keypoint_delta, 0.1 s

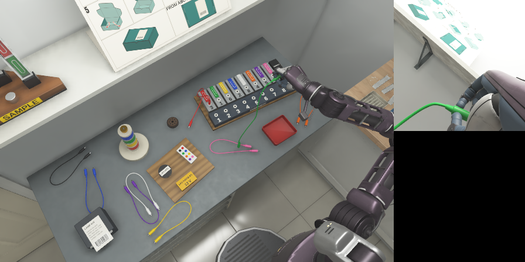R 244 794 564, -52 66 54, -46 -75 47, 2, tips 15 28 90, 15 47 92, 6 38 52, -9 37 47, -19 35 42. Base. Camera 1261, -2 91 42, 100 2 0

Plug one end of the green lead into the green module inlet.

R502500500499496502503503498t501512495i503488492m500500500r500500500l500500500 B500500500
